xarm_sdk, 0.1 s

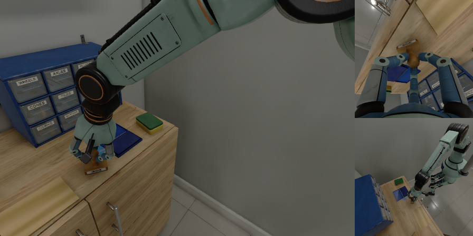R 364 581 869, 17 26 -95, 54 78 32, 25, tips 0 -21 147, 17 10 147, -18 11 147. Camera -38 445 1271, 79 -18 -58, -17 -98 8
arm.set_servo_cartesian([363.9, 580.7, 869.0, 161.6, -0.3, 145.7])
arm.set_gripper_position(148)
arm.move_thumb(0.0, -20.6, 146.5)
arm.move_index(16.9, 10.2, 146.9)
arm.move_middle(-17.9, 10.6, 146.7)

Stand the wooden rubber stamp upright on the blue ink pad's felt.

arm.set_servo_cartesian([363.9, 580.7, 872.5, 161.6, -0.3, 145.7])
arm.set_gripper_position(54)
arm.move_thumb(0.0, -18.5, 145.0)
arm.move_index(10.2, 6.0, 144.2)
arm.move_middle(-12.1, 6.6, 144.1)
